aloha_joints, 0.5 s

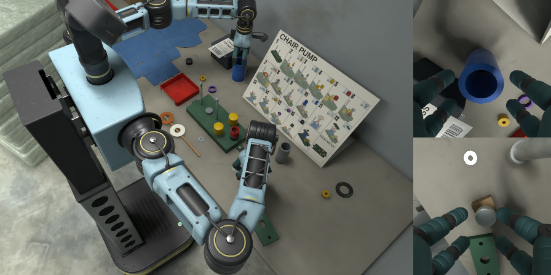R joints 86 92 -90 135 88 -87 63, 331 -321 105, 0 1 -100, 94 -33 -1, 29, tips 19 -23 131, 19 23 131, -19 22 131, -19 -22 131. L joints 90 11 -91 45 -89 89 -103, 614 113 113, 0 0 -100, -74 -68 0, 57, tips 18 37 131, 19 -37 131, -19 -37 131, -19 36 131. Torso joints 676. Base. Camera -36 -631 999, 30 46 -83, 84 -54 0
[1.563, 0.190, -1.596, 0.786, -1.561, 1.546, -1.801, 0.51, 0.018, 0.037, 0.131, 0.019, -0.037, 0.131, -0.019, -0.037, 0.131, -0.019, 0.036, 0.131, 1.500, 1.604, -1.569, 2.363, 1.532, -1.513, 1.095, 0.26, 0.019, -0.023, 0.131, 0.019, 0.023, 0.131, -0.019, 0.022, 0.131, -0.019, -0.022, 0.131, 0.676, 0.000, 0.000, 0.000]

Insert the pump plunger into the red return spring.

[1.563, 0.191, -1.596, 0.788, -1.561, 1.546, -1.800, 0.51, 0.018, 0.037, 0.131, 0.019, -0.037, 0.131, -0.019, -0.037, 0.131, -0.019, 0.037, 0.131, 1.428, 1.610, -1.619, 2.329, 1.443, -1.431, 1.043, 0.26, 0.019, -0.023, 0.131, 0.019, 0.023, 0.131, -0.019, 0.023, 0.131, -0.019, -0.022, 0.131, 0.676, 0.000, 0.000, 0.000]
